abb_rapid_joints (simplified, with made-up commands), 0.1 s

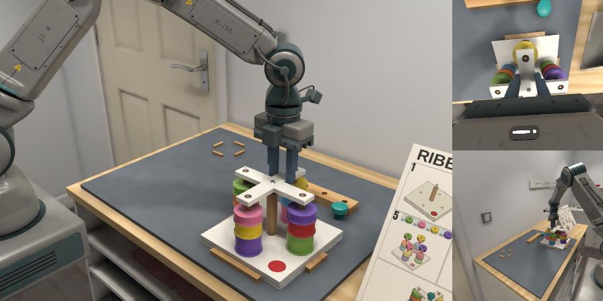R joints 21 38 -25 92 17 55 -52, 493 -345 160, -1 -1 -100, 0 -100 1, 31. Torso joints 574. Base. Camera -144 -839 597, 63 65 -43, 71 -71 -3
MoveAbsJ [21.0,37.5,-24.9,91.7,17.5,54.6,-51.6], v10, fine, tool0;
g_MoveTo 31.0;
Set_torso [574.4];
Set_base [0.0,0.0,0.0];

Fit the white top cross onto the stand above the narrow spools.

MoveAbsJ [21.2,38.0,-24.6,91.9,17.7,53.8,-51.7], v40, fine, tool0;
g_MoveTo 21.2;
